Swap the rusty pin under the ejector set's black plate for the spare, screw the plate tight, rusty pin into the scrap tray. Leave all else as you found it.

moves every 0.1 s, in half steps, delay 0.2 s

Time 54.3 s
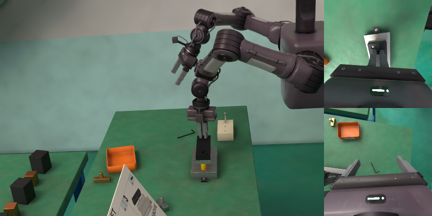C524 R494697766444583502489490599110e577651821 L519741705500600500595500470009e543627648

L504498498500412500500
L504498498500394500500
L504498498502392501500
L503500499502392501500
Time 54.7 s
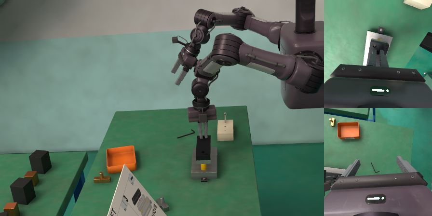C524 R494697766444583502489490599110e577651821 L519741705500600500599500515009e542630646

L503500499500392500500
L503500499500392500500
L504500498500392500500e493526488
L502500497500392500500
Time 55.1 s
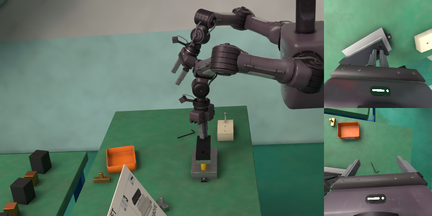C524 R494697766444583502489490599110e577651821 L519741705500600500555500584009e540637641

L502500497500392500500
L502500497500392500500e494526494
L502500497500392500500e498506499
L502500497500392500500e499504502
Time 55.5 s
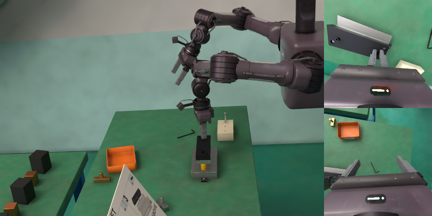C524 R494697766444583502489490599110e577651821 L519741705500600500474500597009e538644639

L502500497500392500500e500500504
L502500497500392500500e500500504
L502500497500392500500e500498507
L502500497500392500500e498504506
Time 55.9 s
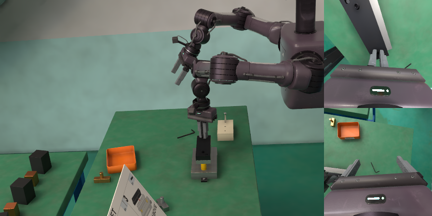C524 R494697766444583502489490599110e577651821 L519741705500600500411500546009e538644638

L504500498500392500500e500498504
L504500498500392500500e498504506
L502500497500392500500e500500504
L502500497500392500500e499504502
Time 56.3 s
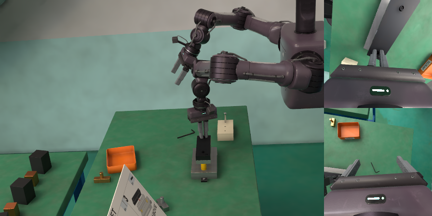C524 R494697766444583502489490599110e577651821 L519741705500600500411500455008e538644639

L504500498500400500500
L504500498500438500500
hold
hold
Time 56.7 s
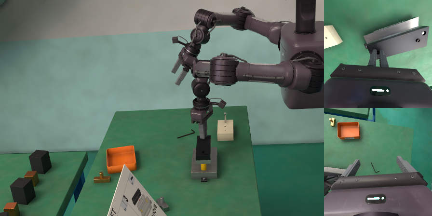C524 R494697766444583502489490599110e577651821 L519741705500600500457499410008e538646638

L504500498500500500500
hold
L504500498501500498510
hold
L504500498500500500500
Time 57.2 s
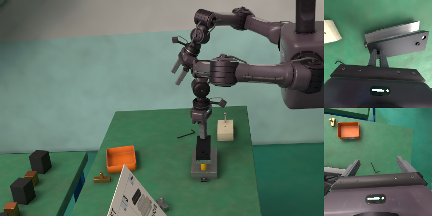C524 R494697766444583502489490599110e577651821 L519741705500600500460499408009e538646638

hold
hold
hold
hold
